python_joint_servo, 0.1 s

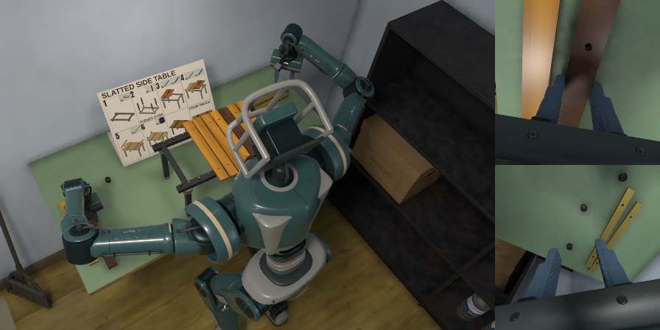R joints 83 71 -59 99 -89 114 -98, 422 -407 273, 1 0 -100, 82 58 0, 42. L joints 96 61 -123 85 -84 63 15, 470 417 25, -1 0 -100, -10 -100 0, 31. Torso joints 367. Base. Camera -384 540 1416, 41 -42 -81, -64 -77 7
right.servo_j([1.441, 1.233, -1.026, 1.724, -1.557, 1.991, -1.704])
right.gripper.move(0.042)
left.servo_j([1.676, 1.072, -2.147, 1.475, -1.463, 1.100, 0.262])
left.gripper.move(0.031)
torso.move(0.367)
base.move(0.000, 0.000, 0.000)

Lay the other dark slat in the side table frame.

right.servo_j([1.441, 1.234, -1.026, 1.725, -1.556, 1.990, -1.704])
left.servo_j([1.718, 1.093, -2.136, 1.510, -1.467, 1.148, 0.275])
left.gripper.move(0.000)
